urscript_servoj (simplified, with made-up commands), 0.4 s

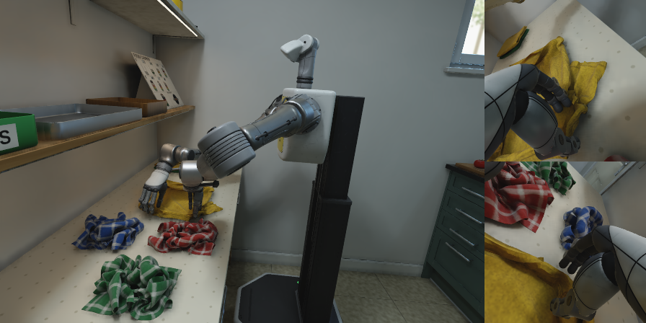R joints 49 7 -56 83 48 -59 -14, 609 184 833, 11 5 -99, 17 98 6, 48, tips 13 19 134, 25 82 135, 6 83 136, -11 83 132. L joints 50 71 -87 132 59 -28 -4, 440 176 831, 1 -3 -100, -17 98 -4, 46, tips 13 -19 134, 25 -82 135, 6 -82 135, -11 -82 131. Torso joints 751. Base. Camera 215 1144 1313, 6 -96 -26, -99 -8 7
right: servoj([0.8613, 0.1173, -0.9689, 1.4415, 0.8349, -1.0293, -0.2358])
right: rq_move(138)
right: set_thumb([0.013, 0.019, 0.134])
right: set_index([0.025, 0.082, 0.135])
right: set_middle([0.006, 0.083, 0.136])
right: set_ring([-0.011, 0.083, 0.132])
left: servoj([0.8808, 1.2413, -1.5211, 2.2952, 1.0239, -0.4891, -0.0647])
left: rq_move(141)
left: set_thumb([0.013, -0.019, 0.134])
left: set_index([0.025, -0.082, 0.135])
left: set_middle([0.006, -0.082, 0.135])
left: set_ring([-0.011, -0.082, 0.131])
set_torso([0.751])
set_base([0.000, 0.000, 0.0000])

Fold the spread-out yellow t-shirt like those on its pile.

right: servoj([0.8918, 0.1410, -0.9409, 1.5337, 0.8443, -1.1101, -0.1783])
left: servoj([0.9743, 1.3033, -1.5311, 2.3682, 1.0982, -0.5055, -0.0508])
left: set_middle([0.006, -0.083, 0.135])
left: set_ring([-0.011, -0.083, 0.131])
set_base([0.000, 0.000, 0.0001])
